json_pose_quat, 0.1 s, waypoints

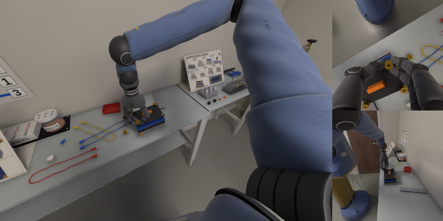R 604 -76 119, 0 0 -100, 45 89 0, 13, tips 0 -18 177, 15 16 178, -15 17 178. Base. Camera 133 -38 592, 69 -29 -66, -39 -92 0
{"arm": {"position": [0.604, -0.076, 0.119], "rotation": [0.001, -0.232, -0.973, 0.000], "gripper": 0.013, "thumb": [0.000, -0.018, 0.177], "index": [0.015, 0.016, 0.178], "middle": [-0.015, 0.017, 0.178]}, "base": [0.000, 0.000, 0.000]}

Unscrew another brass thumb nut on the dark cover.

{"arm": {"position": [0.607, -0.077, 0.120], "rotation": [0.002, 0.148, -0.989, -0.001], "gripper": 0.001, "thumb": [0.000, -0.008, 0.173], "index": [0.015, 0.008, 0.175], "middle": [-0.015, 0.008, 0.175]}}
